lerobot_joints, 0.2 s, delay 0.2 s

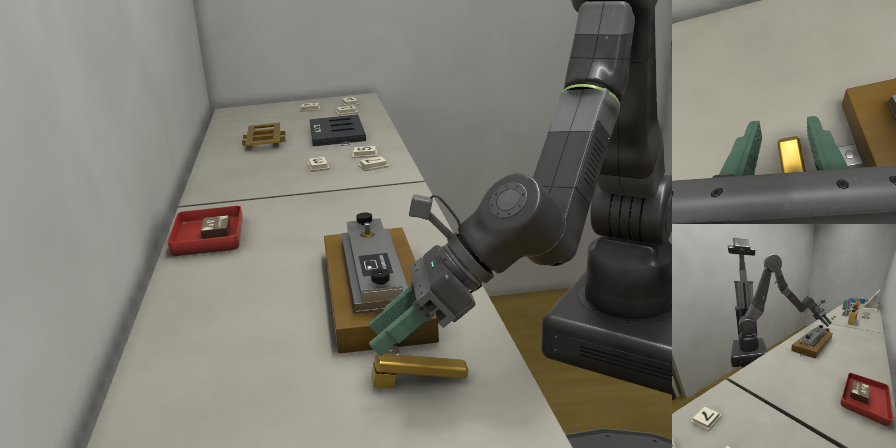R joints -92 32 102 -78 38 -60, 191 570 923, 59 51 -63, 59 -80 -10, 44. Torso joints 329. Base. Camera -263 1185 1394, 59 -71 -39, -79 -61 -9
{"j1.pos": -91.6, "j2.pos": 31.6, "j3.pos": 101.5, "j4.pos": -78.3, "j5.pos": 37.9, "j6.pos": -59.8, "grip.pos": 40, "t1.pos": 328.9, "forward.pos": 0.0, "left.pos": 0.0, "turn_left.pos": 0.0}

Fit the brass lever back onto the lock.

{"j1.pos": -91.1, "j2.pos": 32.0, "j3.pos": 102.6, "j4.pos": -83.1, "j5.pos": 37.5, "j6.pos": -62.9, "grip.pos": 40, "t1.pos": 328.9, "forward.pos": 0.0, "left.pos": 0.0, "turn_left.pos": 0.0}
